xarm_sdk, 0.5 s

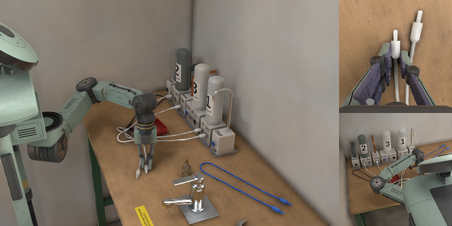R 568 -76 22, -6 -17 -98, -94 33 0, 13. Base. Camera 202 -1207 949, 33 80 -51, 93 -38 1
arm.set_servo_cartesian([568.2, -76.2, 21.7, 179.7, -10.2, -109.3])
arm.set_gripper_position(91)
base.move(0.0, 0.0, 0.0)

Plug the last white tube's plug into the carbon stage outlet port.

arm.set_servo_cartesian([575.0, -58.0, 104.1, 188.6, -6.1, -104.4])
arm.set_gripper_position(0)
base.move(-0.1, 0.0, 0.0)
